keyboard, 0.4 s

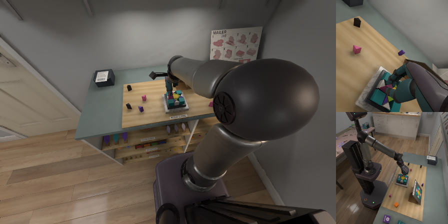R 13 481 483, 6 99 -14, -20 15 97, 4, tips 15 36 124, 23 54 125, 7 56 126, -10 43 56, -22 42 51. Base. Head -12 54. Camera 1418, 0 81 58, 100 0 0

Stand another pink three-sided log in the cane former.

> d1 f15 s6 i5 j1 x4 index 1 0 -1
